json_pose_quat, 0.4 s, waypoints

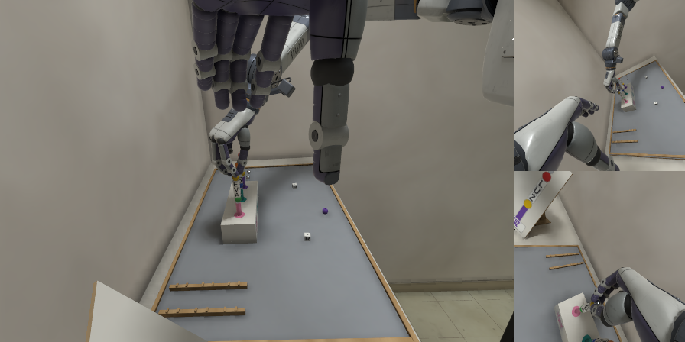R 561 -185 186, -2 0 -100, 81 59 -1, 3, tips 16 37 124, 23 52 124, 6 57 126, -10 41 62, -21 39 56. L 479 151 363, 11 -23 -97, -40 88 -26, 96, tips 15 12 123, 21 -106 124, 4 -106 125, -13 -107 122, -28 -104 102. Base. Camera 493 349 408, 3 -92 -39, -100 -1 -7
{"right": {"position": [0.561, -0.185, 0.186], "rotation": [0.007, -0.452, -0.892, 0.004], "gripper": 0.003, "thumb": [0.016, 0.037, 0.124], "index": [0.023, 0.052, 0.124], "middle": [0.006, 0.057, 0.126], "ring": [-0.010, 0.041, 0.062], "little": [-0.021, 0.039, 0.056]}, "left": {"position": [0.479, 0.151, 0.363], "rotation": [0.029, -0.210, 0.969, -0.127], "gripper": 0.096, "thumb": [0.015, 0.012, 0.123], "index": [0.021, -0.106, 0.124], "middle": [0.004, -0.106, 0.125], "ring": [-0.013, -0.107, 0.122], "little": [-0.028, -0.104, 0.102]}, "base": [0.000, 0.000, 0.000]}

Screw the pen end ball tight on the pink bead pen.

{"right": {"position": [0.561, -0.185, 0.187], "rotation": [0.005, -0.614, -0.789, 0.000], "gripper": 0.000, "thumb": [0.015, 0.049, 0.120], "index": [0.023, 0.048, 0.122], "middle": [0.006, 0.048, 0.122], "ring": [-0.010, 0.041, 0.059], "little": [-0.021, 0.040, 0.053]}}
